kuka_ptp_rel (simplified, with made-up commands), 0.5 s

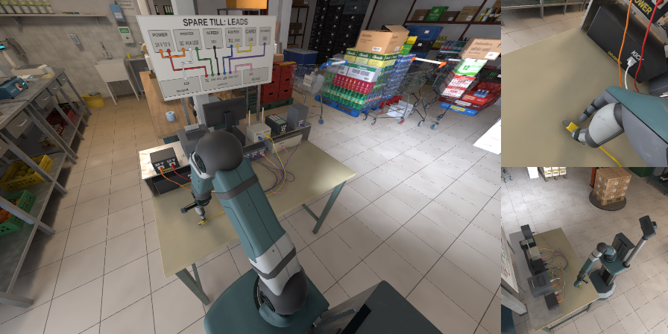R joints -7 33 119 10 11, 512 78 23, -33 8 -94, 94 -4 -34, 9, tips 15 30 124, 15 64 125, 6 44 74. Torso joints 657. Base. Head -34 42. Camera 10 127 766, 62 -41 -67, -55 -83 0

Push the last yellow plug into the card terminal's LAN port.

PTP_REL {A1 -0.24, A2 -0.18, A3 1.19, A4 -1.56, A5 0.36}
GRIP(8.8)
